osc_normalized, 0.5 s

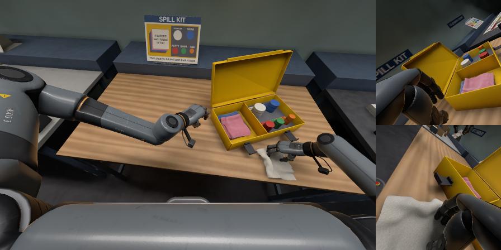R 363 -462 21, -1 0 -100, 55 84 0, 44, tips 17 17 123, 26 77 124, 6 77 124, -13 40 67. L 472 -61 192, 34 -28 -90, -67 59 -44, 24, tips 17 -27 124, 25 -66 125, 6 -67 124, -13 -40 66. Base. Head 0 55. Camera 122 0 656, 57 0 -82, 0 -100 0

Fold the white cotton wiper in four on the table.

[-0.014, 0.018, 0.000, 0.003, -0.003, -0.092, 0.07, 0.000, 0.000, 0.000, 0.000, 0.000, 0.000, 0.000, 0.000, 0.000, 0.000, 0.000, 0.000, 0.000, 0.000, 0.000, 0.000, 0.000, 0.000, 0.51, 0.000, 0.000, 0.000, 0.000, 0.000, 0.000, 0.000, 0.000, 0.000, 0.000, 0.000, 0.000, 0.000, 0.000, 0.000, 0.000, 0.000]
